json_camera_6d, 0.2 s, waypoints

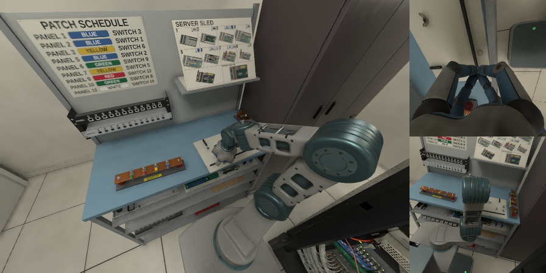R 88 119 730, -7 49 87, -53 72 -45, 8, tips 0 -13 157, 13 0 157, 0 14 157, -13 0 157. Base. Camera 675, 0 -71 -70
{"arm": {"position": [0.088, 0.119, 0.730], "rotation": [0.847, 0.489, -0.210, -0.528, 0.723, -0.446], "gripper": 0.008, "thumb": [0.000, -0.013, 0.157], "index": [0.013, 0.000, 0.157], "middle": [0.000, 0.014, 0.157], "ring": [-0.013, 0.000, 0.157]}, "base": [0.000, 0.000, 0.000]}

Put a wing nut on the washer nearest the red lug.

{"arm": {"position": [0.039, 0.101, 0.699], "rotation": [0.889, 0.415, -0.193, -0.454, 0.747, -0.486], "gripper": 0.000, "thumb": [0.000, -0.011, 0.155], "index": [0.009, 0.000, 0.155], "middle": [0.000, 0.008, 0.154], "ring": [-0.009, 0.000, 0.155]}, "base": [0.000, 0.000, 0.000]}
